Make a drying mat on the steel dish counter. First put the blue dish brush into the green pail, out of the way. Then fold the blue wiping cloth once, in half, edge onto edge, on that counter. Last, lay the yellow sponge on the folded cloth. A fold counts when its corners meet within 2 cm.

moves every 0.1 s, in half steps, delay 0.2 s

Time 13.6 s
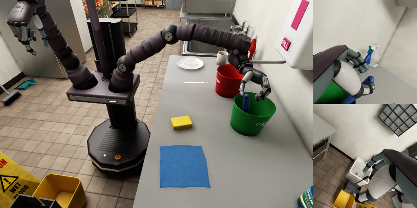C540 R392564411500600500484500401029t515510640i515573641m507535580r491532570l478532563e346548507 L597614400458544421421525556037t515484639i521432641m504433640r487432636l473430621e519581490

Rt500504500i500496500
Rt500496500i500497500
Rt500507499i501486497m500500498r500500498l500500498
Rt500500499i500499500m500500501r499500500l499500500
Rt501513498i501490497m500500498r500500498l500500499
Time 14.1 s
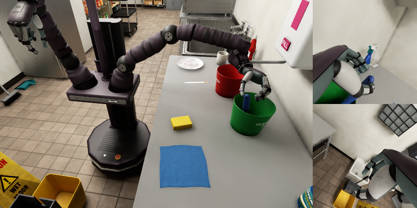C540 R392564411500600500484500401022t515513640i515565640m507535579r491532570l478532562e346548507 L597614400458544421421525556036t515484639i521433640m504433640r487432636l473429621e519581490

Rt500500501i499507501m500500501r500500501l500500501
hold
Rt499496501
L503504505
R518510497500500497500 L509492516
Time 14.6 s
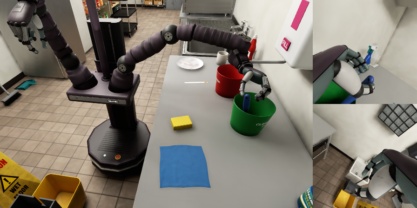C540 R392564411500600500484500401018t515517640i515566640m507535580r491532570l478532562e346548507 L597614400458544421421525556036t515484639i521433640m504433640r487432636l473429621e519581490

R541530489498498494500 L517472532
R571552480499498491500 L526448548
R590568476498496487500 L528424554
R599578470499496484500 L511404541504504495500
R602584468497496482500 L489394520509510489500
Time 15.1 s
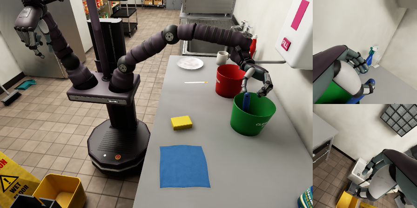C540 R402571408504600500485500401019t515517640i515567640m507535580r491532570l478532562e348548505 L601609406458544421421524556036t515484639i521433640m504433640r487432636l473429621e520581492

R608586466499496481500 L467404494515516480500
R611586467497496482500 L447426473521522473500
R611586467497496482500 L436450461524524468500
R611586467497496482500 L429464454528526466500
R608586466497496482500 L425478452528528466500
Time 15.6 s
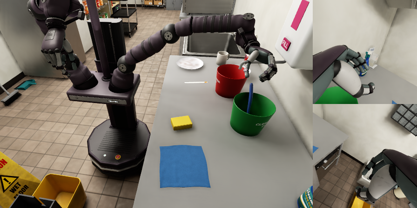C540 R423587402515599499488501401019t515517640i515567640m507535580r491532570l478532562e355550498 L596593405456557430430528566036t515484639i521433640m504433640r487432636l473429621e518579489

R608586466499496481500 L422486452528528466500
R609586468497496482500 L420500451528530466500
R611586467497496482500 L418512450529528465500
R611586467497496482500 L416530449529528465500
R611586467497496482500 L415544447529528465500
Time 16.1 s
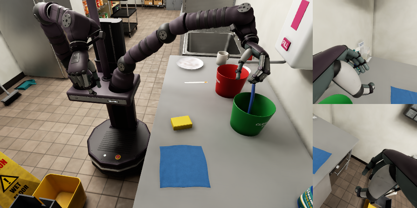C540 R445604394526597499491501400019t515517640i515567640m507535580r491532570l478532562e366554489 L581593396461578451451527583036t515484639i521433640m504433640r487432636l473429621e511576482

R608586466497496482500 L412562447528528463500
R609586468497496482500 L411578445526530464500
R611586467497496482500 L411588445528530466500
R611586467497496482500 L411596445528530466500
R610586465497496482500 L412602447528528466500
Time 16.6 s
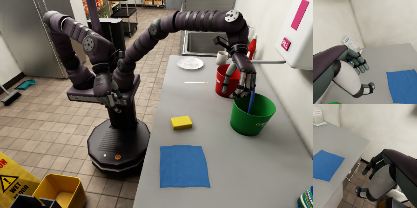C540 R468621387536593499494501400019t515517640i515567640m507535580r491532570l478532562e380562479 L566606386474593473473519594036t515484639i521433640m504433640r487432636l473429621e502569477

R608586466497496482500 L414610450528526466500
R609586468497496482500 L425622459523524470500
R611586467497496482500 L441632468519520475500
R608588466496496481500 L462642480513516481500
R605592466496496481500 L479646490510510486500
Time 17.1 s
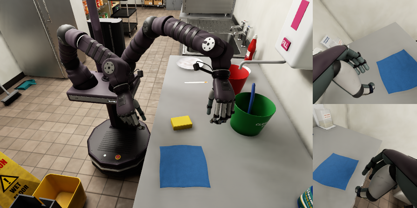C540 R490638380546589500497501400019t515517640i515567640m507535580r491532570l478532562e395577471 L552629378491599493493506600036t515484639i521433640m504433640r487432636l473429621e495566473

R587598471497496482500 L489644498508508490500
R564604480497498482500e549592473 L494636502507506493500
R538596488498498487500e532566483 L494616502505504494500
R515580494499498488500e521542492 L495590503504504495500
R504552499e514526495 L495558503
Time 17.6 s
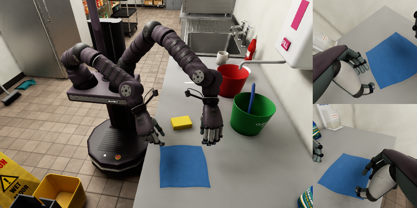C540 R507657375556583500500500400019t515517640i515567640m507535580r491532570l478532562e407596465 L549657376498600500499500600036t515484639i521433640m504433640r487432636l473429621e497571468

R500528503e508514501
Re504508502
hold
hold
hold
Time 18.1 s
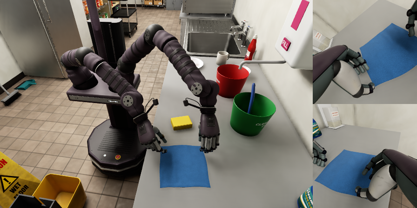C540 R508664374559581500500500400019t515517640i515567640m507535580r491532570l478532562e409598465 L549664377499600501500499600036t515484639i521433640m504433640r487432636l473429621e498573466

hold
hold
hold
R496496505
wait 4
R496514501499500498500 L490512500t500495500i500505500m500504500r500506500l500505500
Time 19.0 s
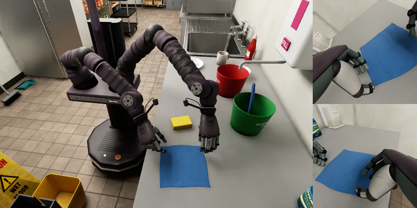C540 R508664375558581501500500400019t515517640i515567640m507535580r491532570l478532562e409598465 L549664377499600500500500600036t515484639i521433640m504433640r487432636l473429621e498573466

R495530496 L483526497499500498500
R495542496 L481536497t500495500i500505500m500504500r500506500l500505500
R496540498 L484536499t500501500i500501500m500499500l500503500
R496532501 L491532501t500492499i500504499m500502500
R497526502 L495526503t500498500i500501500m500503500
R498518504 Lt501490498i500505498m500503499
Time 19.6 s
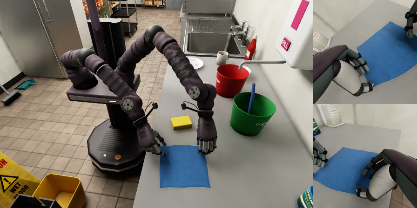C540 R507670374559581500500500400019t515517640i515567640m507535580r491532570l478532562e411600465 L547670376500600500500500600027t515479640i521438641m504436640r487439636l473435621e498574465

Lt500502500i500500501m500502500
Li500499501
L498502501t499505502m500500501
Rt499499500 Lt499504502
Li500497501
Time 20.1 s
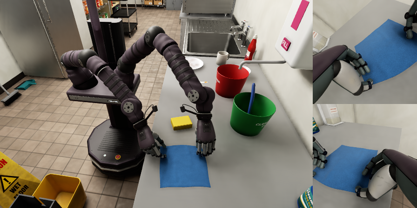C540 R507672374559581500500500400018t516518639i515567640m507535580r491532570l478532562e411601466 L547672376500600500500500600019t515475639i521442640m504440640r488439636l473436621e498574464

hold
R498502501498502501500t499504500i500496500 Lt500496500i500504500m500505500r500505500l500505500
Lt500495500i500505500
Ri500496500 L498502504t500494500i500505500m500505500r500506500l500506500
R498502501500500500500t499504500i500496500 L498502504t500495500i500505500m500505500r500506500l500506500
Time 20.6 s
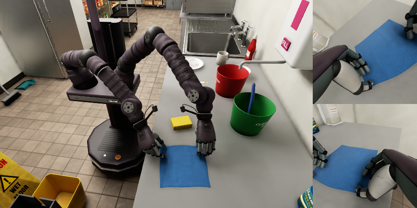C540 R507672374559581500500500400015t516519639i515564640m507535580r491532570l478532562e412602466 L547672376500600500500500600016t515474640i521443641m504443641r487442636l473440621e498575464

Rt499504500i500496500 Lt500495500i500505500m500505500r500506500l500506500
Ri500496500 Lt500495500i500505500m500505500r500506500l500506500
Rt499504500i500496500 Lt500495500i500505500m500505500r500506500l500506500
R498502504t499504500i500496500 Lt500495500i500505500m500505500r500506500l500506500
Rt499504500i500496500 Lt500495500i500505500m500505500r500506500l500506500
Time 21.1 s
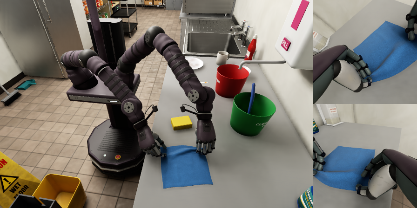C540 R507672374559581500500500400009t516523640i515559640m507535580r491532570l478532562e412602466 L547672376500600500500500600000t515466640i521450641m504450641r487451636l473449621e498574464

Rt499505500i500496500 Lt500494500i500506500m500506500
Ri500496500 Lt500497499i500502499m500501499
Rt498505500i499495500 Lt501491497i499505497m500503498
Rt498505500 Lt501486496i499508497m500504498
Ri500495500 Lt501485495i499510496m500505498
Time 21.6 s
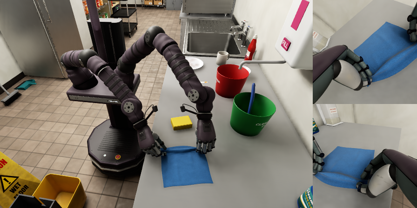C540 R507672374559581500500500400001t517528640i515554641m507535580r491532570l478532562e412601466 L547672376500600500500500600000t515466640i521452641m504454641r487457636l473455621e498574464

Rt499505500i500495500
Rt499505500i500495500
R498500501t498505500i500495500 L498500504m501504498
R498484501t499506500i501494500 L498486504
R498466501t499508499i501494499 L498466501
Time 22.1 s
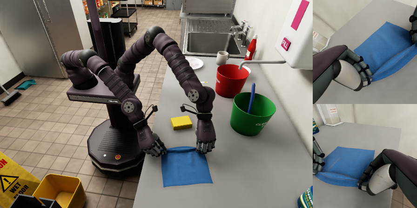C540 R507672374559581500500500400000t516533641i515548641m507535580r491532570l478532562e412601466 L547672376500600500500500600000t515465640i522453642m504455641r487457636l473455621e498574464

R498446501t499507498i501495498 L500448500i498509496
R497434500497502500500t500512496i502489495m500500497r500500497l500500498 L500434500
R496440501t500511497i502490496m500500496r500500496l500500497 L498440501
R497452500m500500496e485490493 L497452500
R498470501m500500496r500501496l500501497 L498468501
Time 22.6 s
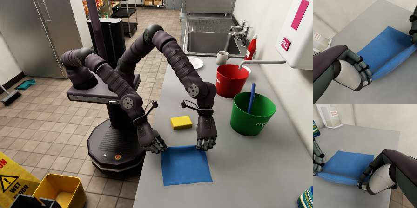C540 R507664373559581499499499400000t516533641i515548642m507535577r491532568l478532561e410598466 L547664375500600500500500600000t515465640i521452642m504455641r487457636l473455621e497572466

Rm500500496l500501497
Rm500500496r500501497
R498494504i501490496r500501498l500501498
Rm500501499
hold
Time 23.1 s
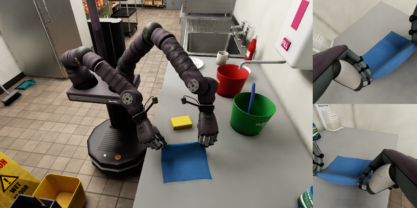C540 R507660373559581499499499400000t516533641i516548642m507535572r491534563l478533557e408597465 L547660375500600500500500600000t515465640i521452642m504455641r487457636l473455621e496571467

hold
R498468518 L498466514
R498436533 L498432526
R498400550499498498500 L499392540
R496380561 L497370548
R495370559499498498500 L497362551
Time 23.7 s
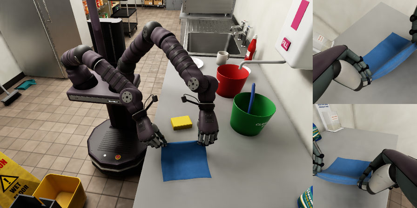C540 R507655375559581499499499400000t516533641i515548642m507536571r491534562l478534556e407591468 L547655377500600500500500600000t515465640i521452642m504455641r487457636l473455621e494567470

R496374549498498497500 L497366541
R495414511495500493500 L498404504
R494464467490502490500 L499450464
R497514436488502486500 L498500431
R497542422485504486500 L499532418
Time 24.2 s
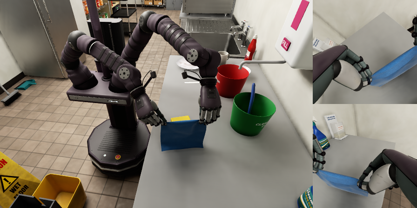C540 R507633383561579497500497400000t516533641i515548642m507536571r491534562l478534556e402581473 L547631383500600500500500600000t515465640i521452642m504455641r487457636l473455621e491562477

R497558422484504484500m500500499 L499552418
R496568427481506484500t500512496i502489495r500500499l500500499 L498564421
R496578432481506484500t500513496i502488495m500500497r500501498l500501498 L497574426
R496580439481506484500t500514495i502487494m500501497r500501497 L499580432
R497568451484506487500t500515495i502486494m500501497l499501498 L498574445
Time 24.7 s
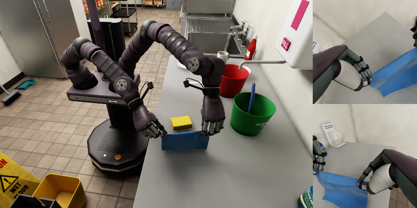C540 R507643367568572488496488401000t516534641i515548642m507536571r491534562l478534555e412592472 L547639368500600501500499600000t515465640i521452642m504455641r487457636l473455621e494572463

R500552466485504489500t500516495i502485493m500501497r500501498l499501498 L497560458
R501530480 L497538475
Rt500515495i502486494r500501499
Rt500511497i502490496
Rt500510497i502491496m500499502r500499501l500499501
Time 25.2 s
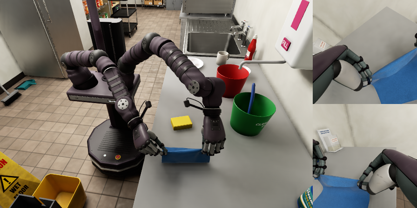C540 R507654358573566480492479403000t516534641i515547642m507538566r491536558l477535552e423609475 L547651358500600500500500600000t515465640i521452642m504455641r487457636l473455621e495580455

Rm500499503r500499502l501499502
Rm500499503r500499503
R497500507m500499502r500499502l500499502 L499500506
R503506525505502504500m500499502 L500510522498502501500
R508514546510502508500 L504524541498506501500
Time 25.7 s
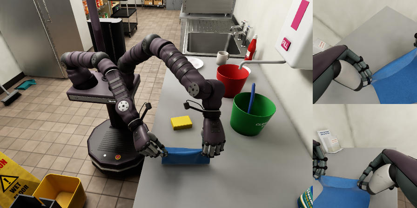C540 R507655358573565479492478403000t516534641i515548642m507537569r491535561l478534554e424610476 L547652357500600500500500600000t515465640i521452642m504455641r487457636l473455621e495580455

R513518567515502511500r500500501 L506536557498508501500
R514524576516502513500 L505542567500510500500
R511530575518502515500 L504544568
R510536571516500513500 L504544565500506500500
R505542560515498514500 L502546555
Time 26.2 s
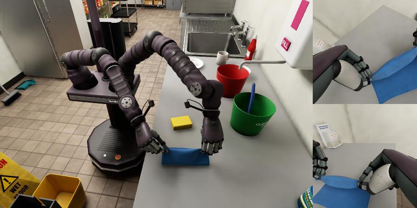C540 R509658367569570483491485401000t516534641i515548642m507536570r491535562l477534555e424602480 L548658366500600500504500600000t515465640i521452642m504455641r487457636l473455621e498577461

R503546547512498511500 L500546542
R501544526509498509500 L499544523
R499540508506500505500 L499540508
R498532494 L498530494
R496520488 L495520486
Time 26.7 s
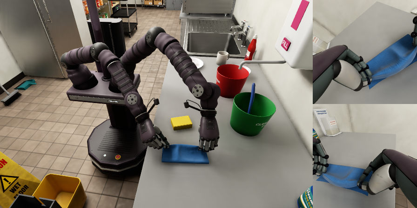C540 R510667377564577490493493401000t516534641i515548642m507536570r491535562l477534555e423600481 L549667374499600499506501600000t515465640i521452642m504455641r487457636l473455621e500576464

R498508490 L496508488
R495504493
L499498498499500498500
hold
hold
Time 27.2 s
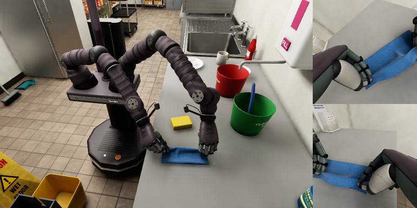C540 R510671375563577491492494400000t516534641i515548642m507536570r491535562l477534555e423602478 L548671372499600500506500600000t515465640i521452642m504455641r487457636l473455621e500578462

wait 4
Lt501486496m500503499
Rt499503498i500498498m500500502r500499502l501499502 Lt500499500i500496500m500491501r498488502l499489503
Rt499491499i500511499r500498505l501499505 Lt500525502i501471502m499469503r498466503l498465504
Rt499482499i500520499m500497506r500499507l500499506 Lt500541500i500459500m500456500r500452500l497452500
Rt499481500i500521500m499497505r500499506l500499505 Lt500540499i499466499m500467499r500468498l500464497
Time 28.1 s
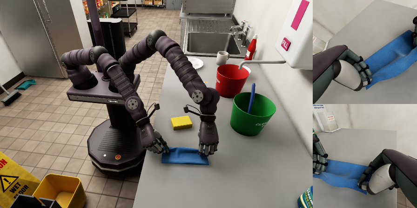C540 R510671375563577491492494400000t516533640i515548641m507536572r491534563l478533556e423602478 L548671372500600499506501600000t515465640i521450642m504451641r486451638l472448623e500578462

Ri500512500m499500507 Lt500525497i499479497m501484498r503486498l502482496
Rt500496500 Lt500510498m500491498r501492498l502493498
Li500495499m500494499r501493499
hold
hold
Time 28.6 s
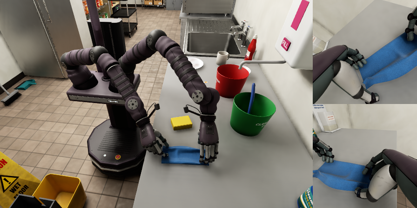C540 R510671375563577491492494400023t515514640i515569641m506535580r491532570l478532562e423602478 L548671372500600499506501600087t515510640i521407641m504408641r487408637l472403621e500578462

Lm500499500
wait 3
R498494504 L497494502
R498478504 L497476502
R496460505 L497454507
R487444506 L490440524500496500500
R474436511 L481438550500494500500
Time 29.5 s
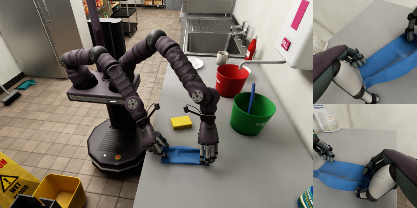C540 R510670375563577491492494400023t515514640i515569641m506535580r491532570l478532562e422601478 L548669372500600499506501600090t515510639i521406641m504405640r487405636l472402621e500577463

R455434519 L467452582500488500500
R438438526 L457468606500486500500
R422442532 L451482622500482500500
R410448536 L450490628500482500500
R407452538 L448492629501482502500
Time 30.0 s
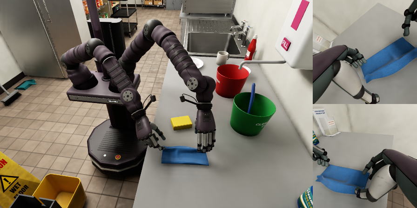C540 R503658377563577491492494400023t515514640i515569641m506535580r491532570l478532562e418588483 L544660384500600499500501600090t515510639i521406641m504405640r487405636l472402621e494564476

R407454538 L450494630503482500500
R415458535e473440548 L451498622503484500500
R424464531e473448541 L456502609502484499500
R440472525e476460532 L467512579500488500500
R452478519e478470520 L479520551500490500500
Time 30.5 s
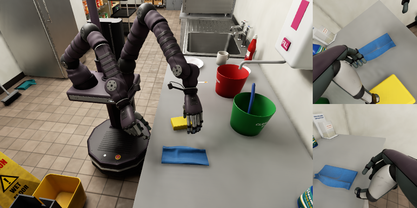C540 R486649384563577490492494401023t515514640i515569641m506535580r491532570l478532562e412574493 L534659408500600499488501599090t515510639i521406641m504405640r487405636l472402621e486553497

R470486513e484480511 L489520527
R483492507
hold
hold
L497498502
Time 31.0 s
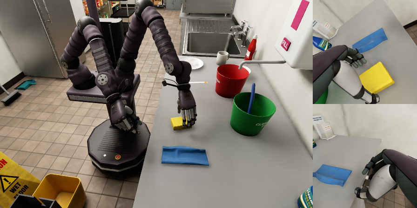C540 R479646386563577491492494400023t515514640i515569641m506535580r491532570l478532562e409570496 L531662416500600499483501598090t515510639i521406641m504405640r487405636l472402621e485552501

hold
L497500502t500493500i500506500m500506500r500506500l500505500
L498514501500498500500t500487500i500512500m500512500r500512500l500511500
L500532503501496502500t500487500i500512500m500512500r500512500l500511500
L500540503t500488500i500512500m500512500r500512500l500511500
L500538503500496500500t500499500i500501500m500501500r500505500l500506500
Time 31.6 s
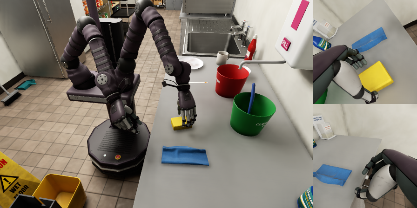C540 R479646387563577491492494400023t515514640i515569641m506535580r491532570l478532562e409570496 L531664416500600500482500598068t515499640i521416641m504416640r487415636l472412621e486553499

L497526502t500495501i500502500m500501500r500504500l500505500
Lt500499500i500505500m500505500r500504500l500504500
L497508502t500497500i500505500m500505500
Lt500497500i500504500m500505500
Lt500495500r500501500
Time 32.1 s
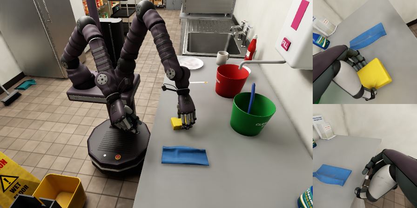C540 R479646387563577491492494400023t515514640i515569641m506535580r491532570l478532562e409570496 L531669416500600500480500598059t515496640i521423641m504422641r487423636l472421621e487554496

Lt500497500m500501500r500505500l500504500
Lt500492500i500505500m500502500l500505500
Lt500489499i500507499m500504499r500505500
Lt500489499i500507499r500504500l500503500
Lt500489499i500506498m500504499r500504500
Lt500492500i500505499r500504500l500502500
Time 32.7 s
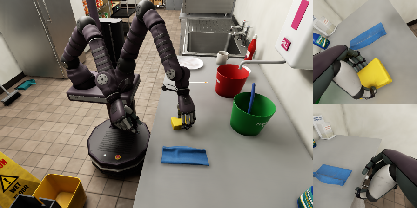C540 R479646387563577491492494400023t515514640i515569641m506535580r491532570l478532562e409570496 L531669416500600500480500598051t515491639i521426641m504425640r487427636l472426621e487554496

Lt500495500i500503500m500503500l500502500
L497496502t500498500r500504499
L496472501t500498500i500502500l500502500
L497444495500502500500t500498500r500504500
L497424468500506500500t500498500i500502500
L497420436500510500500t500498500
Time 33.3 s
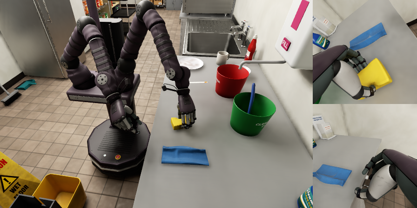C540 R479646386563577491492494400023t515514640i515569641m506535580r491532570l478532562e409570496 L531668416500600500480500598048t515490640i521428640m504427640r487430636l472430621e486553498

L498440403500514500500l500501499
L498464379500518500500
L500484368500520500500t500498500
L499494362500522500500m500501500
L499498362498522501500
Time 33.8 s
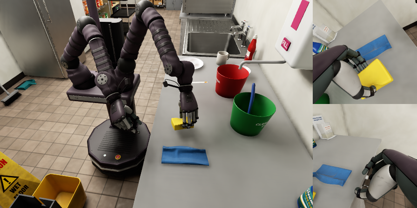C540 R479646387563577491492494400023t515514640i515569641m506535580r491532570l478532562e409570496 L532656401500600501488499599049t516492640i521428641m504428640r487432637l472431620e487555490

L498500365498522501500
L497512377497520500500r501502499
L498526396497516500500
L498544431
L498554462
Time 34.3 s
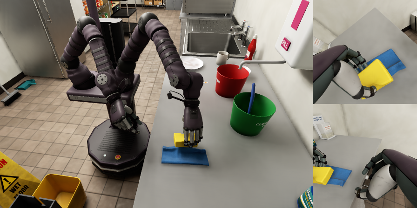C540 R479646386563577491492494400023t515514640i515569641m506535580r491532570l478532562e409570496 L532657375499600501503499600050t516492640i521428641m504428640r487432636l472431620e492566470

L497554485499502498500
L498548497
L498534501
hold
hold
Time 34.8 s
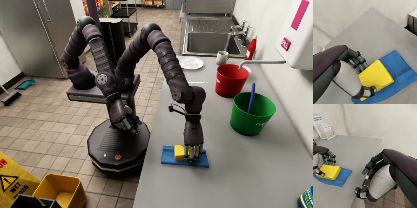C540 R479646387563577491492494400023t515514640i515569641m506535580r491532570l478532562e409570496 L532667368500600500506500600050t516492640i521428641m504428640r488433636l472431620e494572464

hold
hold
hold
L498498501
hold
hold
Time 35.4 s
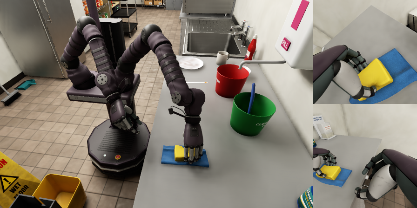C540 R479646387563577491492494400023t515514640i515569641m506535580r491532570l478532562e409570496 L532668367500600500506500600050t516492640i521428641m504428640r488432636l472431620e494572463

hold
L498500504
Lt499498500i500501500r500501500l500499501
Lt499504500i500494500m500494500r499492501l500492502
Lt499513500i500484500m500484500r500485501l500482501
Lt499516500i500480500m500480500r500478500l501479500
Lt499514499i500484500m500485500l501484499
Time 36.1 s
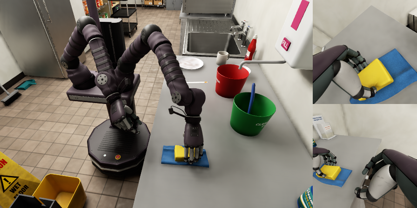C540 R479646387563577491492494400023t515514640i515569641m506535580r491532570l478532562e409570496 L532668367500600500506500600062t516498640i521421641m504421641r487424637l472422622e494572463

Lt499510499i500493500r500487499l500490499
Lt500503500r500494499l499493499
Lt500499500
Ll500498500
hold
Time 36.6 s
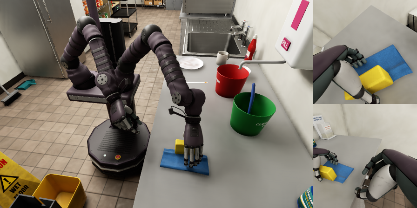C540 R479646387563577491492494400023t515514640i515569641m506535580r491532570l478532562e409570496 L532668367500600500506500600090t515511640i521406641m504406641r487405636l472402621e494572463

L497490502
L498470504
L496446505
L494420512
L487404524
L475394544
L466392560
